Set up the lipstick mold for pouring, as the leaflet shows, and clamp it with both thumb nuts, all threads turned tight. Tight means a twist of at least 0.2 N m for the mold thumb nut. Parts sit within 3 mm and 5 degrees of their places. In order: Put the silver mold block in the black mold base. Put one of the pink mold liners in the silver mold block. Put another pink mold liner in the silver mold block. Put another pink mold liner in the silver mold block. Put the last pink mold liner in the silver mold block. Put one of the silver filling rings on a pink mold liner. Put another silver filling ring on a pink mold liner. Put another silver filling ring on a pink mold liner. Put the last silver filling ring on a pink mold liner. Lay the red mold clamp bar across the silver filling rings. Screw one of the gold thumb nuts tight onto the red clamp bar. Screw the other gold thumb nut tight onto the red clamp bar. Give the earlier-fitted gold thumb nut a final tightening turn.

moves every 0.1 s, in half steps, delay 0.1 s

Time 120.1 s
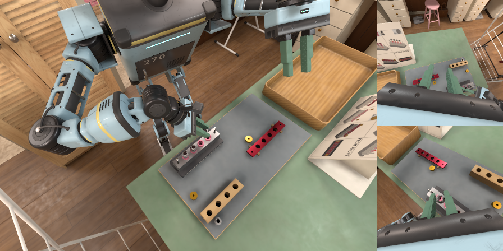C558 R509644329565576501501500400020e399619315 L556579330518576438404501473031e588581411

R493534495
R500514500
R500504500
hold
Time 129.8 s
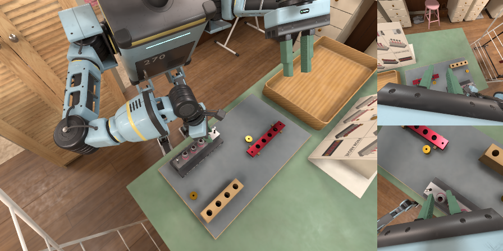C558 R513655333538592500499500400031e418618314 L556579330518577438404501473031e588581411

R500466500 L504524501500510500500
R491446490498506499500 L509546505500518500500
R475432476497518497500 L512570507500528500500
R458434463496528492500 L515584510499534502500
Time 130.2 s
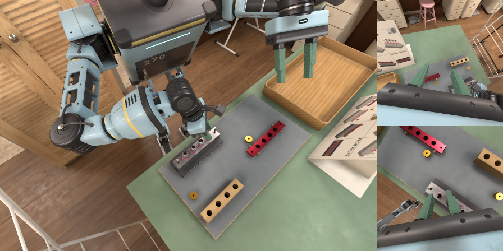C558 R511647331539592498496499400031e418615314 L557586331512576437401501483054e591586414

R450446456495534492500 L515588510499534502500
R447458453495536492500 L515590510500534500500
R445462452495536492500e440478501 L515590510500536500500e525554554
R446462450495536490500e439478503 L515590512502536501500
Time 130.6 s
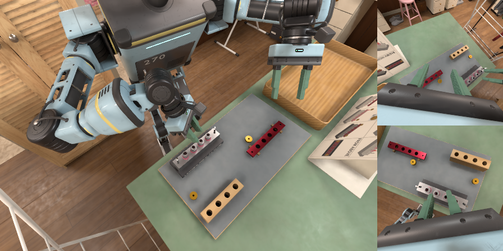C558 R500635322542589484470497405031e407609313 L561605333495576436400501509054e598600424

R445462452493536491500 L515590512502536501500
R443462451493536491500 L515592512500536500500
R445460452495536492500 L517590513499534502500
R443460451495538492500 L517590513499534502500
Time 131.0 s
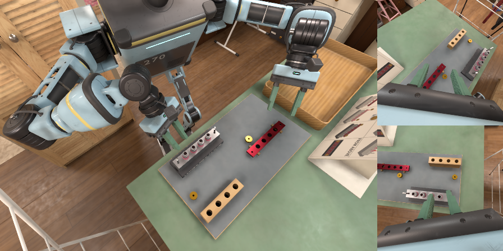C558 R488627311542585468446496416031e395605314 L564625335478577440407501536054e601611434

R443462451493536491500 L517590513500536500500
R443462451493536491500 L519590513500536500500
R443460453495536492500 L516590514500536500500
R444462456495534492500e461482513 L516584514500534500500
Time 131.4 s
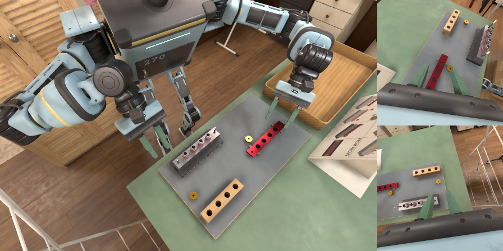C558 R475618301537580453425497434031e385603316 L568644338462576448419500559054e601620440

R451468460495532492500 L513574511500528500500
R462474469496524494500 L510554508500522500500
R476484478497516497500 L506536507500514500500
R487492489498508499500 L503518503500508500500
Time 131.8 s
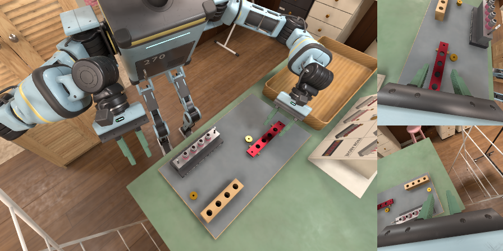C558 R466612294531577444413500451031e378600319 L570659340452576456432500573054e600626441

hold
R498498499
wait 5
L494512493
L486526486501498498500
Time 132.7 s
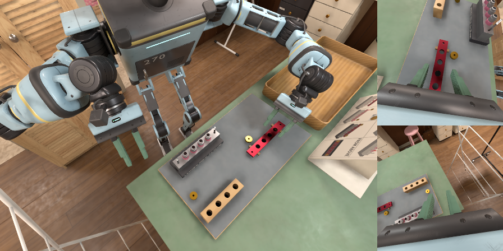C558 R465611293530576443412499453031e378599319 L570660340452576457433500575054e600627441

L481538482
L483542483
L489536490
L495522496
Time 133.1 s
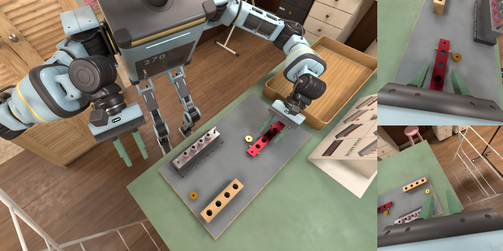C558 R465611293530576443412499453031e378599319 L567667337453577457433500574054e598630438

L500510500
hold
L500500500
L500500500500500500460
L500500500500500500460
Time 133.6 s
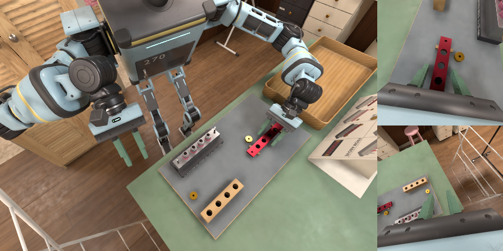C558 R465611293530576443412499453031e378599319 L566670337453577457433500574054e598632437

L500500500500500500460
L500500500500500500460
hold
hold
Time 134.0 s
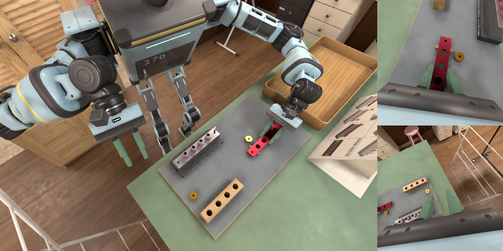C558 R465611293530576443412499453031e378599319 L566670337453577457433500574031e598632437

L500496500
L498480499
L492462497
L468452488e504478484
L440448478
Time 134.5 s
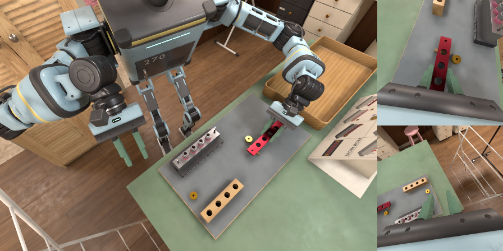C558 R465611293530576443412499453031e378599319 L565665336453577457433500574031e598630437

L417456471
L407466468
L406474467
L406474467
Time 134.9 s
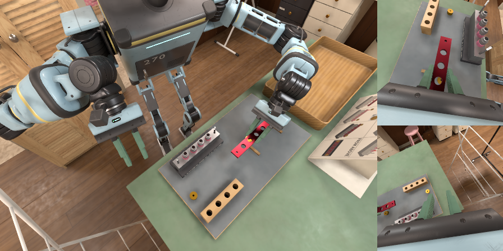C558 R465611293530576443412499453031e378599319 L547656330453577457433500574031e596627428

L403474468
L406474467
L403474468
L407472468
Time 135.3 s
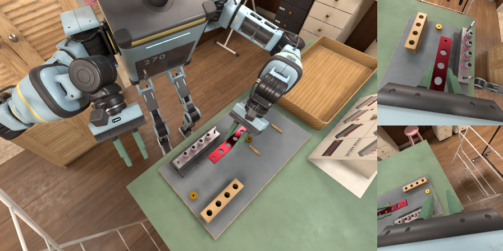C558 R465611293530576443412499453031e378599319 L526651323453577457433500574031e590627414

L419476472
L432480477
L452488485
L472492490e487490482
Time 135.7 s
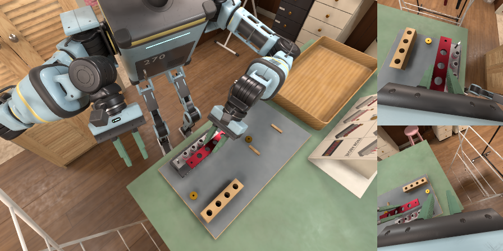C558 R465611293530576443412499453031e378599319 L510646318453577457433500574031e581625402

L489496496
hold
hold
hold
hold
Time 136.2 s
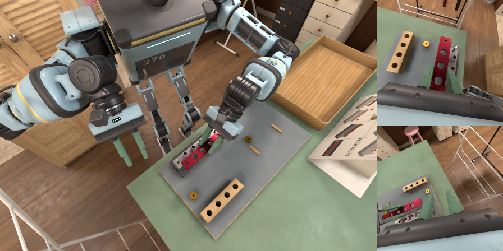C558 R465611293530576443412499453031e378599319 L507646317452577457433500574031e579624399

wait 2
L485500512
L468502522
L462502528
R500500500 L465502525
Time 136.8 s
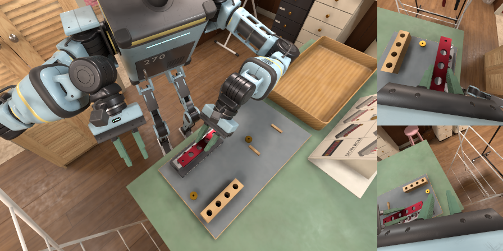C558 R465611293530576443412499453031e378599319 L503646320453577457433500574031e579624399

L477508517
L488512508500502500500
L497512503
L500512500
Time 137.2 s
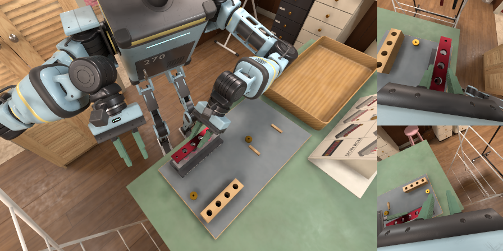C558 R465611293530576443412499453031e378599319 L499648323452577457433500575031e579625399

hold
hold
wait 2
L500500500
L500504500
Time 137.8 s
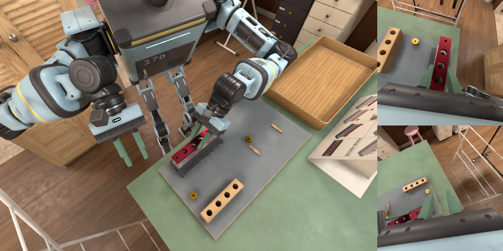C558 R465611293530576443412499453031e378599319 L499649323452577457433500575031e578626399

L500508500
L500508500
L500508500
L500508500
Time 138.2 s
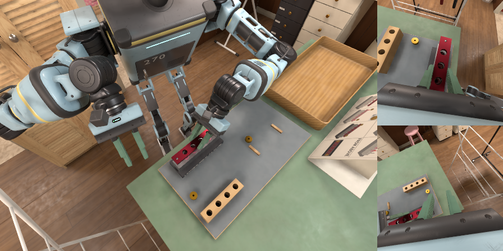C558 R465611293530576443412499453031e378599319 L499651323452577457433500575031e578627400

L500510500
L500510500
L500510500
L500500500
hold
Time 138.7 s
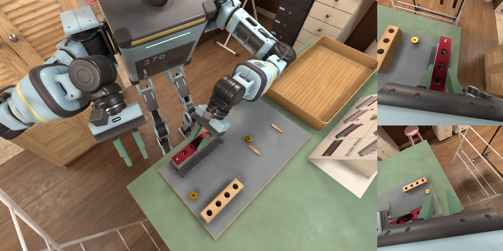C558 R465611293530576443412499453031e378599319 L499652323452577457433500575031e578628400

hold
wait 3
L502500501
L502502501
L503502499
